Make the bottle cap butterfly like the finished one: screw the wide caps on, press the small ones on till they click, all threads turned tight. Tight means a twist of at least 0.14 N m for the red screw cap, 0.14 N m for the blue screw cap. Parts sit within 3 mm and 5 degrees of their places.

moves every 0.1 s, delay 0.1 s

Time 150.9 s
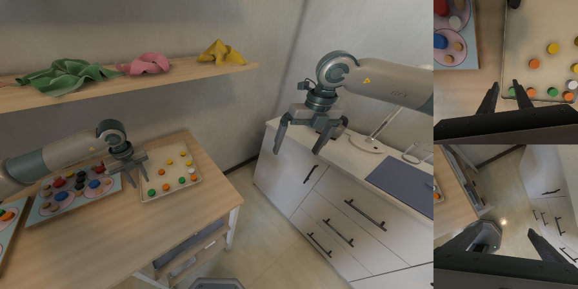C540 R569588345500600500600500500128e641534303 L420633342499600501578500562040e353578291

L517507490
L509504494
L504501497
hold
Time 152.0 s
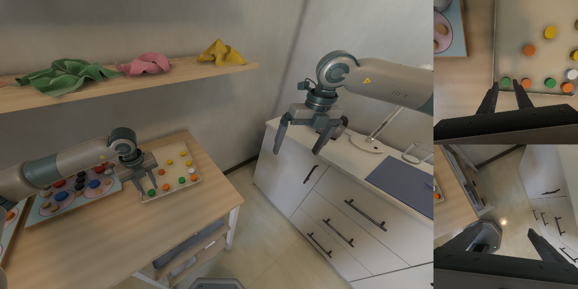C540 R569588345500600500600500500128e641534303 L428637337500600500578500562040e356582294

hold
hold
L500506499
L501512500
L501516499
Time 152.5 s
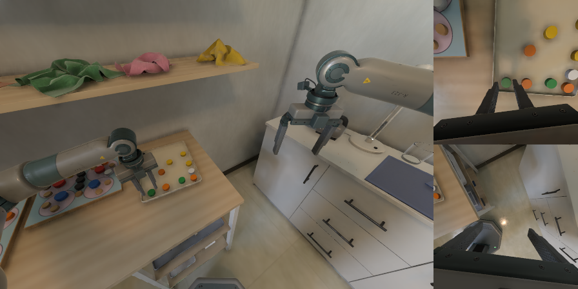C540 R569588345500600500600500500128e641534303 L428638337500600500578500562040e356582294

L500513500
L500508499
L500504499
hold
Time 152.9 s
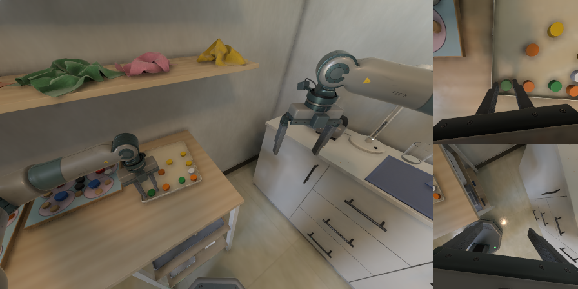C540 R569588345500600500600500500128e641534303 L428643337500600500578500562040e356584293

L500500499500500500460
hold
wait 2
L500497500
L500488500
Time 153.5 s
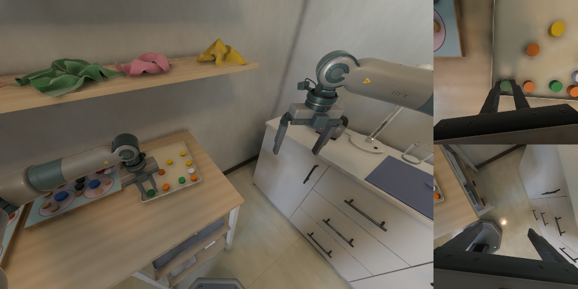C540 R569588345500600500600500500128e641534303 L428643337500600500578500562031e356584293

L499479500500499500500
L493473500500493500500
L484474502500485500500
L472479505500475500500
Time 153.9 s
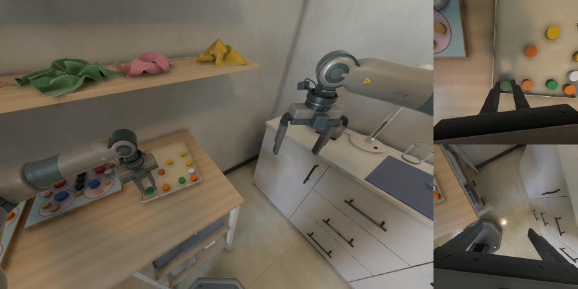C540 R569588345500600500600500500128e641534303 L427638338500600500577500564031e356582293

L461486507500468500500
L452492509500464500500
L447496510500462500500
L444499511500462500500
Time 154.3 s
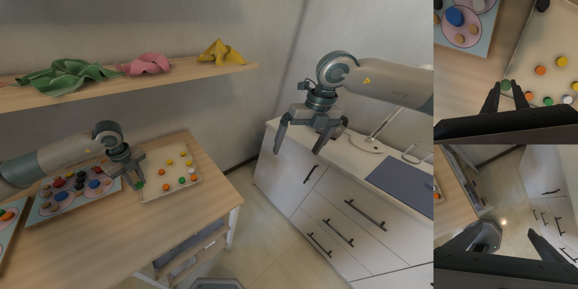C540 R569588345500600500600500500128e641534303 L415632340500600500551500586031e350577287

L443499511500463501500
L443499511500463501500
L444499511501463501500
L448499510501462501500
